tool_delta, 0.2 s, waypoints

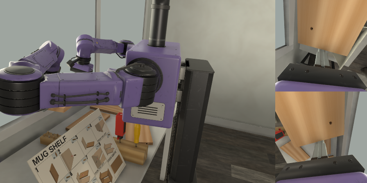R -260 374 1056, -16 99 6, -95 -17 25, 0. L -326 374 787, -17 99 1, 96 17 -23, 0. Base. Camera 1458, 3 34 94, 100 -7 0

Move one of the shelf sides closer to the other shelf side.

R507499497500503499500 L509501497500503501500 B500500500
